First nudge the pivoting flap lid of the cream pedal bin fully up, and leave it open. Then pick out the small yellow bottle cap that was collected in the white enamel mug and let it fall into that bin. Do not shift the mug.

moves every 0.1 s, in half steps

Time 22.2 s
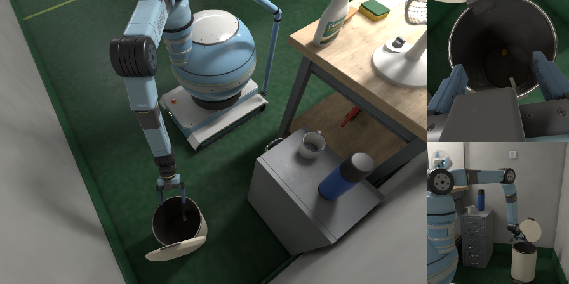C561 R435767316505574433400500493094e433615385

R497430542
R497446534
R498462522
R500480512e508480504
R500490504
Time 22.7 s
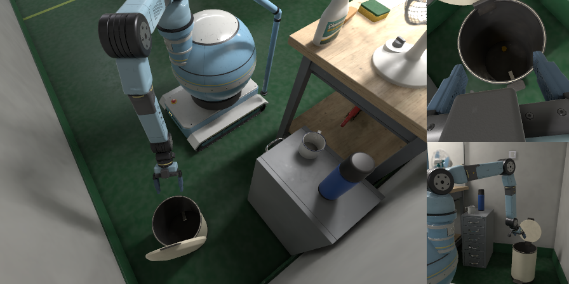C561 R434754323505575434400500493094e433602387

hold
hold
hold
hold
hold
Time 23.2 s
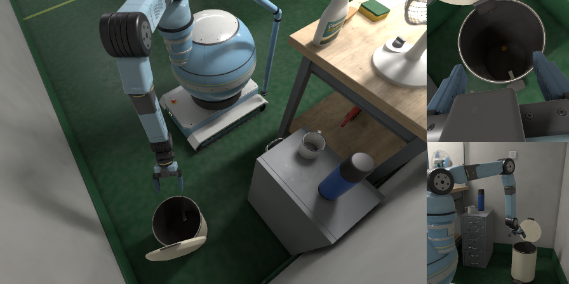C561 R434754324505575434400500493094e434601387

hold
hold
hold
hold
hold
